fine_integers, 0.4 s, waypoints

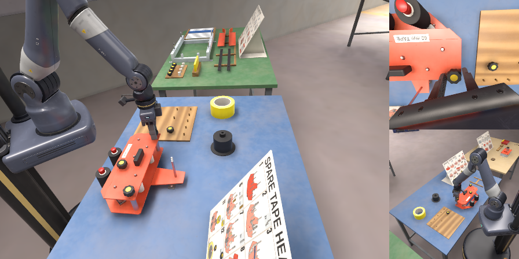R 350 -239 108, 0 0 -100, 42 91 0, 40. Base. Camera 159 -918 625, 38 70 -61, 84 -53 -9
34953,-23873,10781,6781,30657,17,3955,0,0,0

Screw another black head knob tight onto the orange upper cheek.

34878,-23891,10826,-1221,31384,22,3955,7,0,0
